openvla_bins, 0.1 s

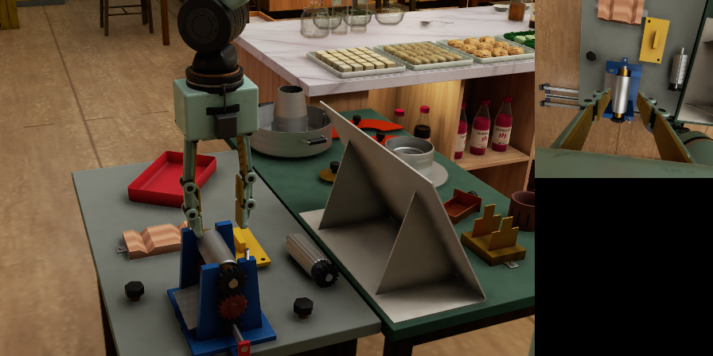R -83 66 1140, 0 90 45, 94 -15 31, 66. Base. Camera 756, 1 -90 -43

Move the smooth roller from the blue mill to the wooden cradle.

128 141 131 128 128 128 96 128 128 128
